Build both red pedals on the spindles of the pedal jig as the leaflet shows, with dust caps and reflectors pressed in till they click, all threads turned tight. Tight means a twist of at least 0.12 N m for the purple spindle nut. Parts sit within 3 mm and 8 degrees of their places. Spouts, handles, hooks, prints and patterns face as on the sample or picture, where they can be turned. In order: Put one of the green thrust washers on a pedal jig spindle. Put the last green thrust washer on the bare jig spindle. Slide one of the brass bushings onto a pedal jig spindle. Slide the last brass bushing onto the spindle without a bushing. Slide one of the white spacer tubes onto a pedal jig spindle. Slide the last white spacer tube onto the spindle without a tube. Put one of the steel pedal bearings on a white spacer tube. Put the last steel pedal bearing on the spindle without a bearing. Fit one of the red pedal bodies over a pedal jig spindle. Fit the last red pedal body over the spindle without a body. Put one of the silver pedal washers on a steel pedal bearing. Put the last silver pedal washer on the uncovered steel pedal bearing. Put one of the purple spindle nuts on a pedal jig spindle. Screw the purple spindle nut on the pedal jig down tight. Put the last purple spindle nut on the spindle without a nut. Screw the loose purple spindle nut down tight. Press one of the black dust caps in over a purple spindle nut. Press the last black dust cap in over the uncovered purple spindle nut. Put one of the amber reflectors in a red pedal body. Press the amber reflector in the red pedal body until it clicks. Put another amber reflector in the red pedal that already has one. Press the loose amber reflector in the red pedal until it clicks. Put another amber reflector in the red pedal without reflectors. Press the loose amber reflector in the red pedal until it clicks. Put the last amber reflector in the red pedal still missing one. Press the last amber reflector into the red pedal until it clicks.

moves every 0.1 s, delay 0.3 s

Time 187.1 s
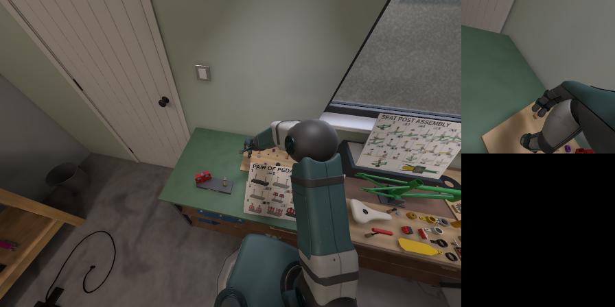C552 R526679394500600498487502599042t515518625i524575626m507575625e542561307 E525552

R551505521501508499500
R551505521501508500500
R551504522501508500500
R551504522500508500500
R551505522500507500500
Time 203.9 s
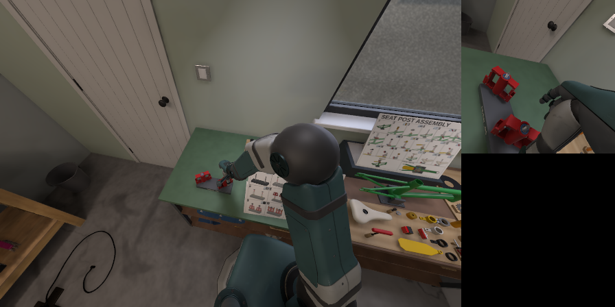C552 R490677353495600500460498592070t515489623i516605624m506544577e528548289 E525552

R508496518495506500500t500517498
R514496529492509500500t500513496i500487493
R519496537491512500500t500505495
R524498539490514500500t500504498i500499500m500500499
R529500537491515501500t501508502i501492500m500500498
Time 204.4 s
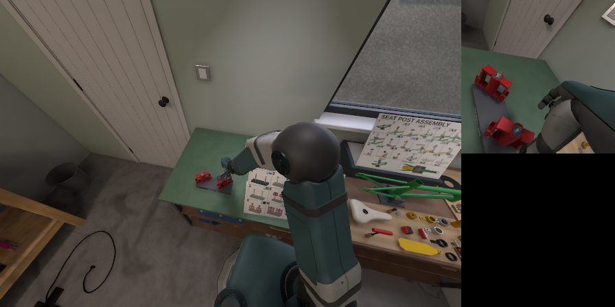C552 R493676359495600495466503594047t515504623i515587622m506544575e529549291 E525552

R534504532493516502500t500501497i500500499m501500500
R538509527495516502500
R541514521497517503500m500500501
R542517516498517504500
R543520513500517504500
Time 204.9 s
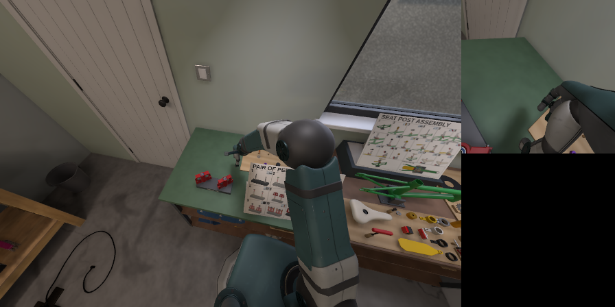C552 R507676377490597480493519598037t516511620i515582619m506544574e534555300 E525552

R544524512501517504500
R543526516501516504500
R541528520502515503500
R537528523502514503500
R534527524502512503500
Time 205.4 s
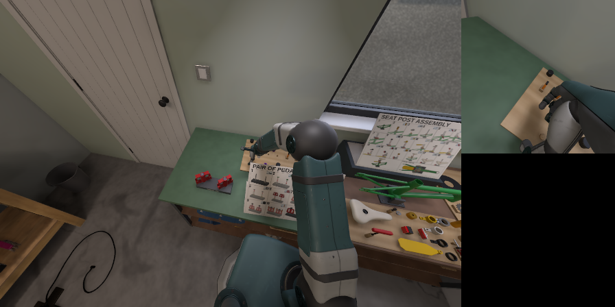C552 R529688386476596483524522595041t515508617i515585618m506544575e543563309 E525552

R527522520502509502500
R519516515502507502500
R511508508
R505503503
hold
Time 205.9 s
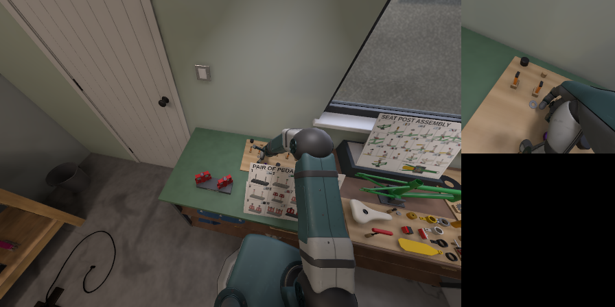C552 R545701398468594492543522587041t515508617i515585618m506544575e551577318 E525552

R500499500500500500500
R500499499
hold
R500500500
hold
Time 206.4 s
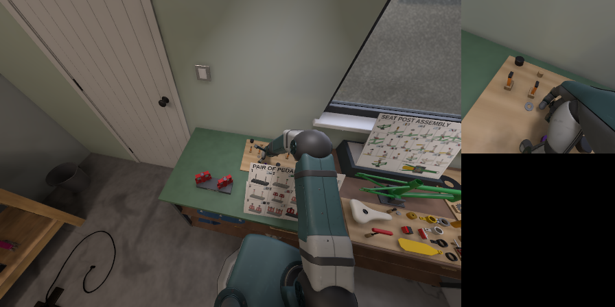C552 R547703400467594493545522587041t515508617i515585618m506544575e553580320 E525552

hold
R495504503500499500500
R489508505500498500500
R489509505500498500500
R492509504
R496508502500499500500
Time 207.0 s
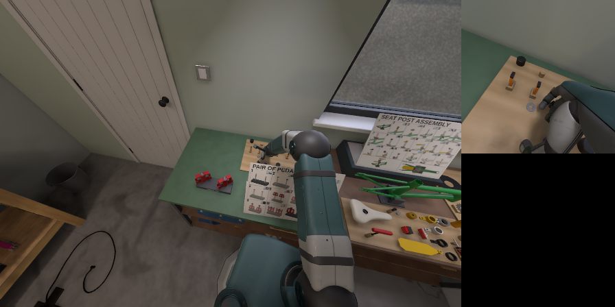C552 R545704401467594493544522587041t515508617i515585618m506544575e552581321 E525552

R499507501
R504504501500501500500
R509501502
R512501503500502500500
R512501503500502500500
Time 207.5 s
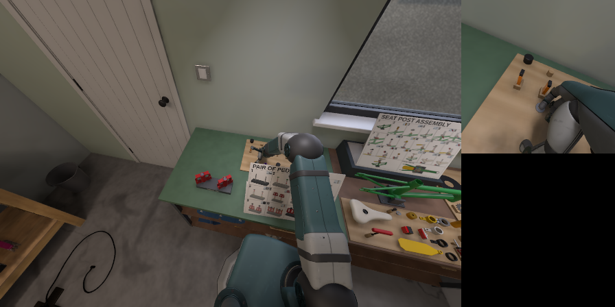C552 R543708402468594492542522588041t515508617i515585618m506544575e551586322 E525552

R511500502500502500500
R510500502500502500500
R506500501i500501500
R502500500
R501498500
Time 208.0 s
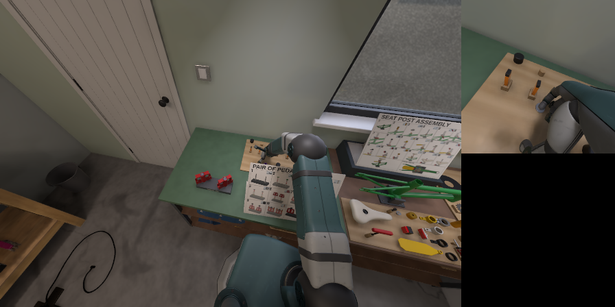C552 R549708404468594494545522586041t515508617i515585618m506544575e554587323 E525552

R501495500
R500491500
R500490500
R500493500
R500497500
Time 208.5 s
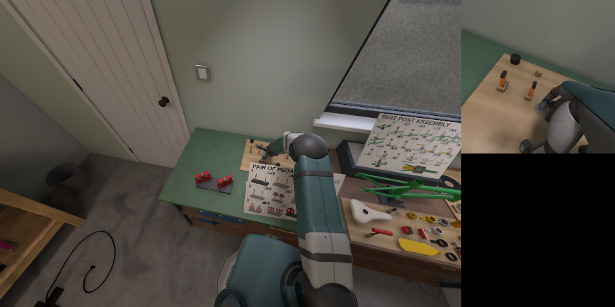C552 R550707404467594494546522586041t515508617i515585618m506544575e554586322 E525552

hold
hold
R504500503502496497500t500503497i500495493
R508501506504491494500t501512490i501488490
R509502507504488492500t501512490i501489491
R508501507504487492500t501510493i501490496
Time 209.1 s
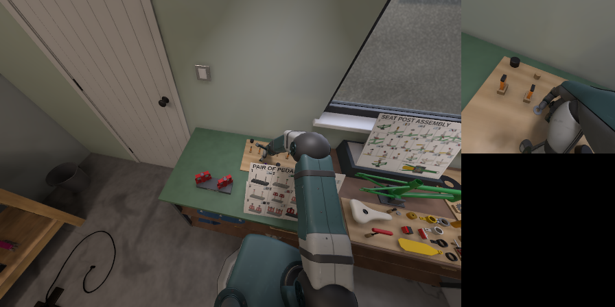C552 R550704404467594494546522586041t515508617i515585618m506544575e554584322 E525552

R506501508504487491500t501506497i501497499
R505501508504487491500t500500499i500498499
R504502508505487491500t500504499i501495498m500500497
R504504507505488491500t500501500i500498500m500500499
R503505506504489492500i500500501m500500501
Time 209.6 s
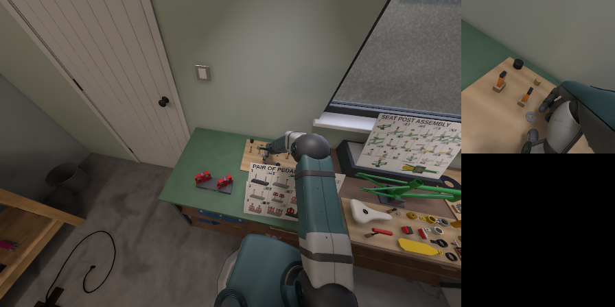C552 R554705408482598495528510595021t516522607i517571608m506544575e556586322 E525552

R503504505503490493500t501504499i501496499m501500500
R502502503502494496500t501500500i500501500m500500501
R501501501
R500500500500500500500t500498501
hold
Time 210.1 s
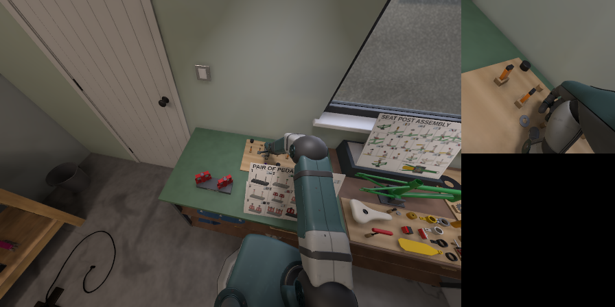C552 R557707412499600501507499600017t517525606i517569607m506544574e556589323 E525552

hold
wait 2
R495507500500499500500
R491513500
R493514500500499500500
R497512500
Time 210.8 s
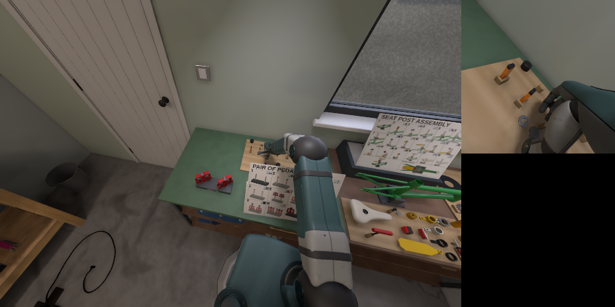C552 R557707412500600502506498600018t517524607i517570607m506543574e556590324 E525552

hold
R500502500
hold
hold
hold
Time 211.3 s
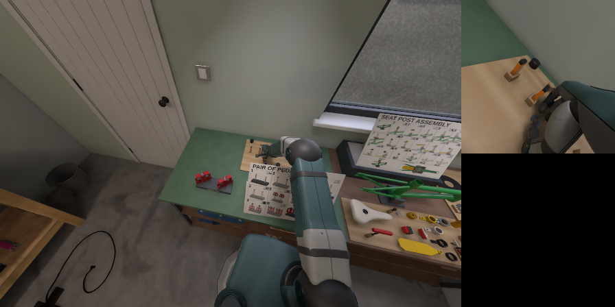C552 R554713412500600501504499600018t517524607i517570607m506543574e555594325 E525552

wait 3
R500501500
hold
hold
R500500500t500505500i500495500
hold
R500499500
Ri501495500
Ri501495500
Rt500497500
Rt500496500i500495500
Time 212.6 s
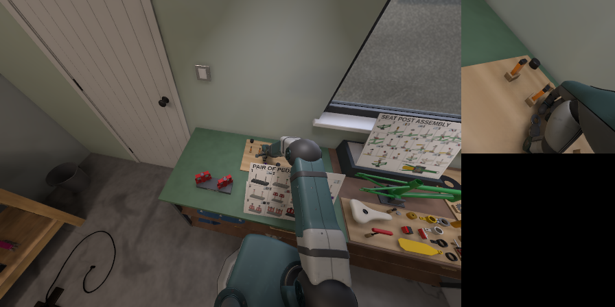C552 R554713412500600501504499600011t517528606i517566608m506543574e555594325 E525552

Ri500495500
Ri500495500
Ri501495500
Ri501495500
Ri500497500
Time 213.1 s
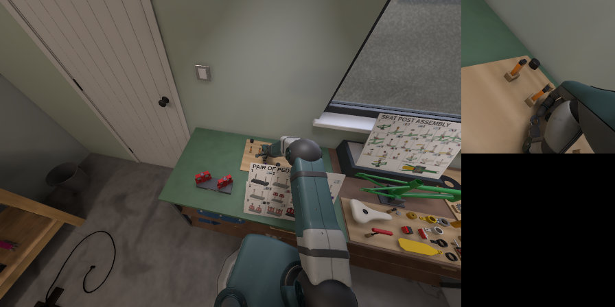C552 R554713412500600502504498600010t517526606i518559608m506543574e555594325 E525552

Rt500503499i500499498m500500499
Rt500505498i500498497m500500497
R500497500
R500492500i501495498m500500497
R500489499t500503499m500500497
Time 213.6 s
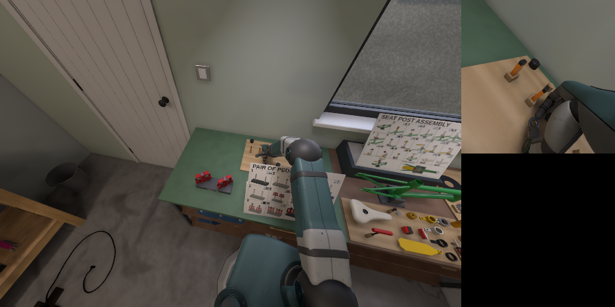C552 R554713412500600502504498600010t517525607i519555609m506543574e555594325 E525552

R500488500m500500497
R499489500
R498489499m500500497
R494484496500499500500
R489478493501498500500
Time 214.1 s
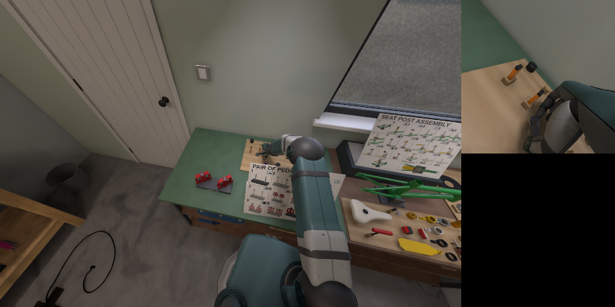C552 R554709412500600502504498600008t517528607i518558609m506544569e555591324 E525552

R482469489501497500500m500501498
R475462486501496500500
R470460484501495500500
R467460482501494500500
R464466480500493500500
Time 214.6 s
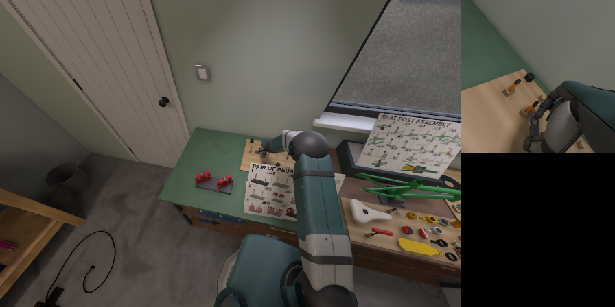C552 R549698409500600503501497600008t517528608i518558609m506544566e552580320 E525552

R459472479500493500500
R454481478500492500500
R451489477499491500500
R450494477499491500500
R450497476499490500500
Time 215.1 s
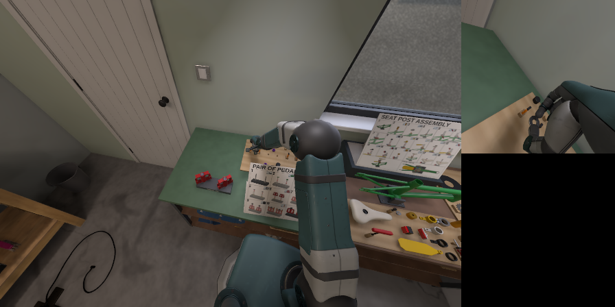C552 R531678399499600505489495599008t517528608i518558609m506545565e544562309 E525552

R450499476499490500500
R449500476499490500500
R449501476499490500500
R449502475499490500500
R450502475499490500500
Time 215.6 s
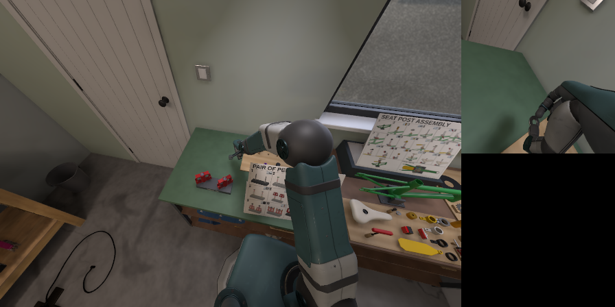C552 R505675386499600504471496596008t517528608i518558609m506545565e534557302 E525552

R450503475499490500500
R451504476499490500500
R452504477499490500500
R461503480500492500500
R471502485500494500500
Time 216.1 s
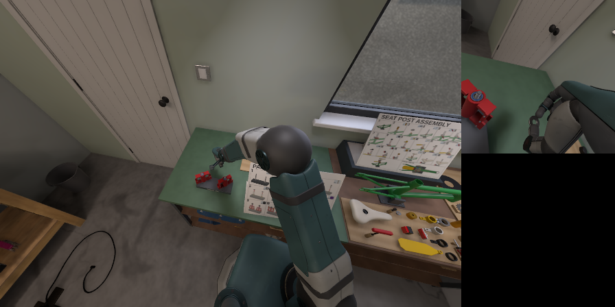C552 R478676373499600502453498588008t517528608i518558609m506545565e522557297 E525552

R483501491
hold
hold
R500500499500500500500
hold
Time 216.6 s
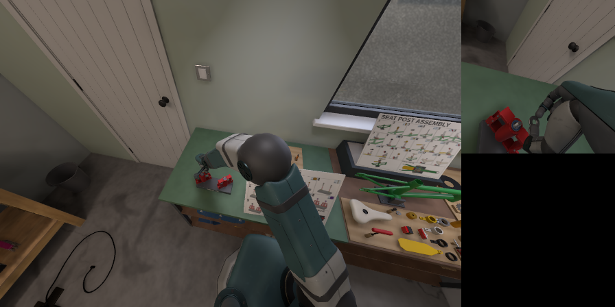C552 R461678364499600501442499581008t517528608i518558609m506545565e515559294 E525552

hold
hold
R498505498499502501500
R496510495498503503500
R496511495498503502500
R498509497499502501500
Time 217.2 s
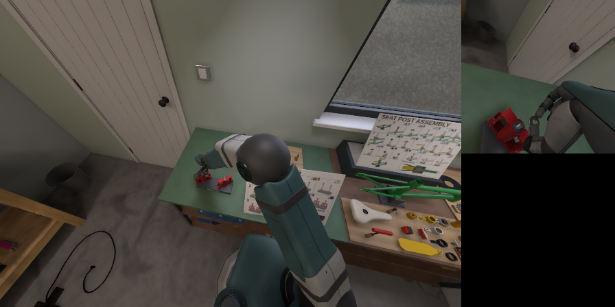C552 R460678363499600501442499582008t517528608i518558609m506545565e514559294 E525552

hold
hold
R500500499500500500500
hold
hold
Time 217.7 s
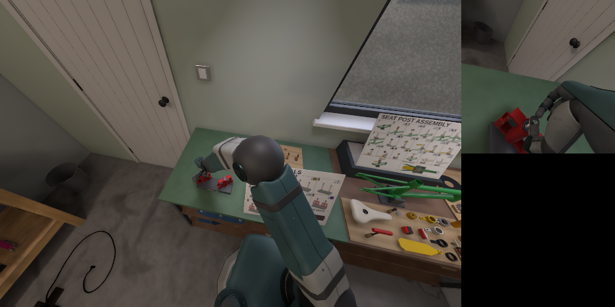C552 R459682361496600499445499584008t517528608i518558609m506545565e512561295 E525552

R501501501
R501502501
hold
R500501500
hold
R499500499
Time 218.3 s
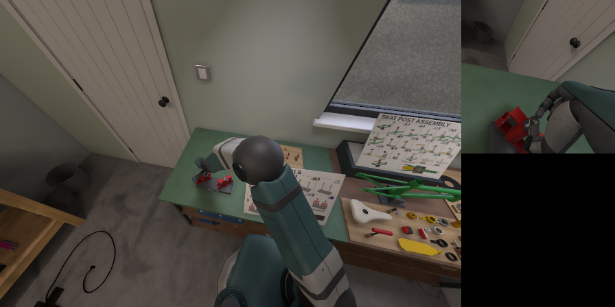C552 R459683361496600498445499584008t517528608i518558609m506545565e512562296 E525552

hold
hold
hold
R501500500
hold
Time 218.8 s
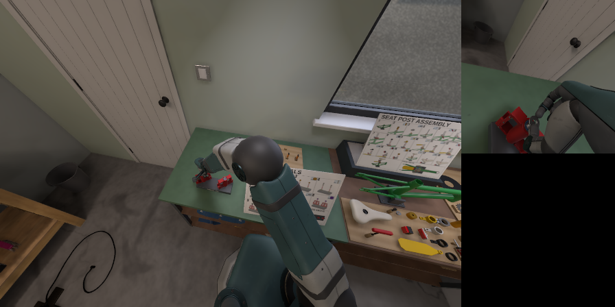C552 R459683361496600498445499584008t517528608i518558609m506545565e512562296 E525552

R501500501
hold
R499501500
R499501499
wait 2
R501501500
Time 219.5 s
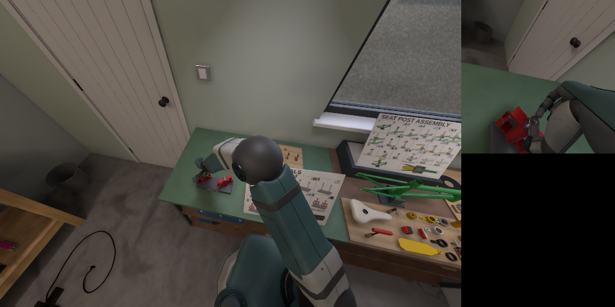C552 R458683361496600498445499584008t517528608i518558609m506545565e512562296 E525552

R501502500
hold
R500500500
hold
hold
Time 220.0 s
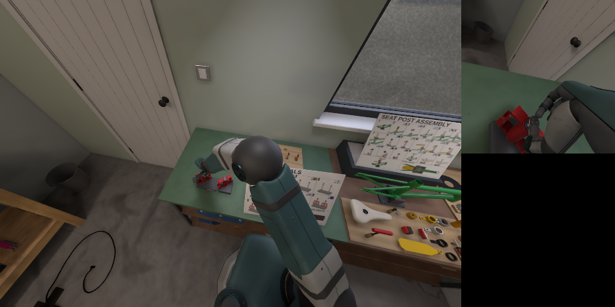C552 R459684361496600498445499584008t517528608i518558609m506545565e512562296 E525552

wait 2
R500502500
R500504500
R500505500
R500504499
R500503500
hold
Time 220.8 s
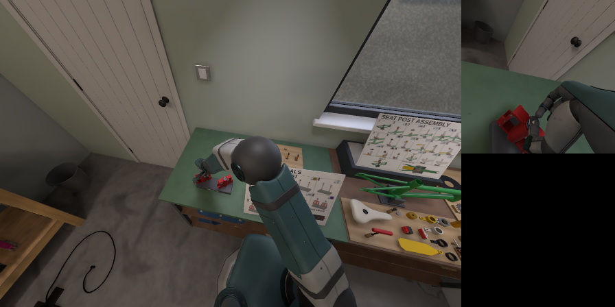C552 R459685361496600498445499584008t517528608i518558609m506545565e512563296 E525552

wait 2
R500500500
hold
Rt499502498m500500499
hold
R500501500
hold
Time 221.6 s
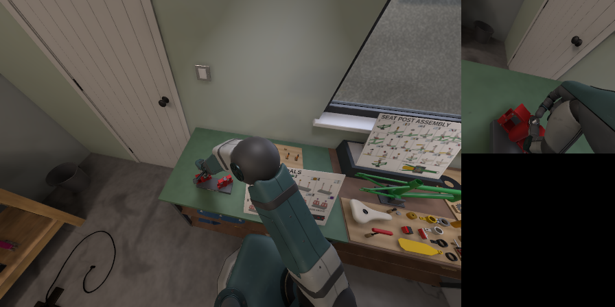C552 R459686361496600498445499584008t517528608i518558609m506545565e511564297 E525552

hold
hold
Rt500501499i501497498
Rt500500501i500499500
Rt500498500i500502500
Rt499495500i499505500
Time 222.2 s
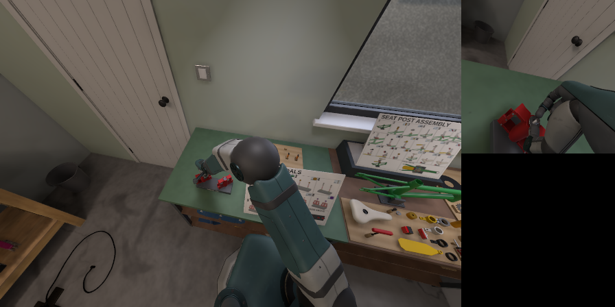C552 R459686361496600498445499584009t517528607i518558609m506545564e511564297 E525552

Rt499492499i498513499m500499503
Rt500497499m500499506
Rt500501499i499507499m500499507
Rt501503499m500500506
Rm500500504
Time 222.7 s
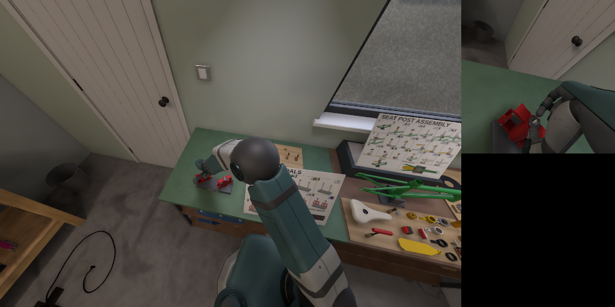C552 R459687361496600498445499584016t516523607i518563609m506544565e511564297 E525552

Rm500500503
Rt500501500
hold
hold
R500490500t498489504i498512504
R501480500t498485510i498516510
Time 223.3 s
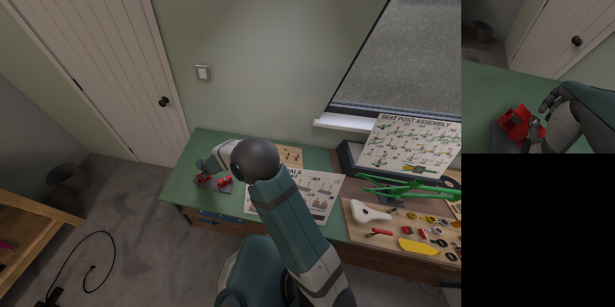C552 R459687361496600498445499584017t517524606i517570608m506543574e511564297 E525552

R504477500499501499500
R509479503498502499500i500506505
R522490508496504497500t498497502
R536502512493507495500t499499501
R545509516491509495500t501499501
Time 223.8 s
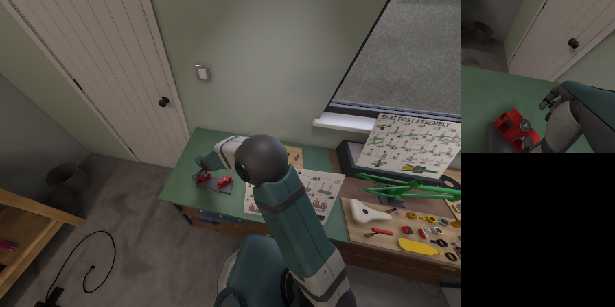C552 R460679362496600498446500584039t515510615i515585617m506543574e513560295 E525552

R549513517491510495500
R550514517491510495500
R551514516491510495500
R552515516491510496500
R552516514490510496500
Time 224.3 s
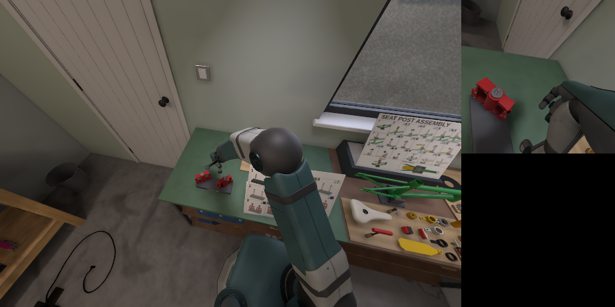C552 R481681368503599484460516590041t515508617i515585618m506543574e521559299 E525552

R552515513491510497500
R552516511492510497500
R554516507492510498500
R554514504493509498500
R554513500494508498500
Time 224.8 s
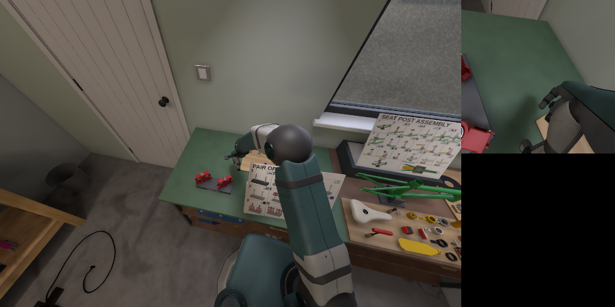C552 R509690376505594465480535592041t515508617i515585618m506543574e531566308 E525552

R553512496495508499500
R552511494496508499500
R549510493496507499500
R539508493497505500500
R527505495498503500500
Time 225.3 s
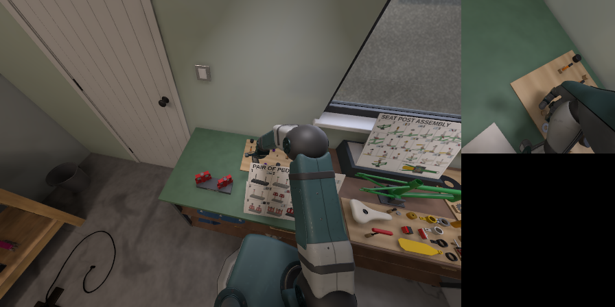C552 R537697376501589454497546589041t515508617i515585618m506543574e545571315 E525552

R514502497499502500500
R505500499
hold
hold
hold
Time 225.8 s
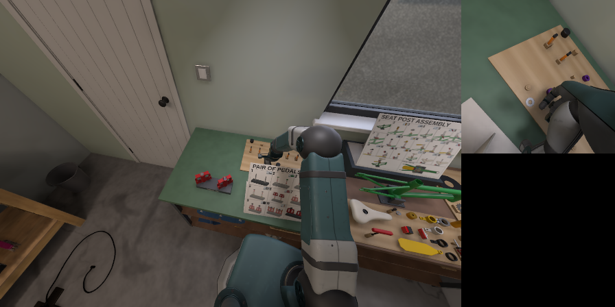C552 R553700373498587450504550586041t515508617i515585618m506543574e554573316 E525552

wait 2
R494504499500498500500
R489508498500497500500
R489510498500498500500
R491509498500499500500
R495508499500499500500
R498507501
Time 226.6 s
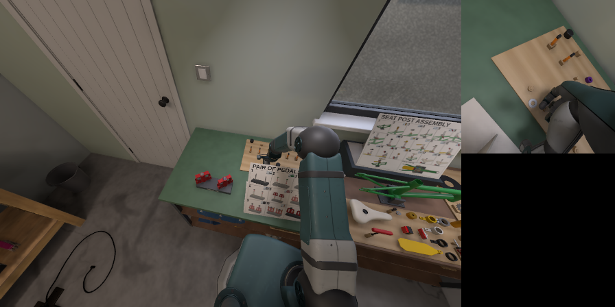C552 R550702373499587450502550587041t515508617i515585618m506543574e553574317 E525552

R500504507502500500500
R502502512504500500500
R502502514504500500500
R501501515504500500500
R500501516505500500500
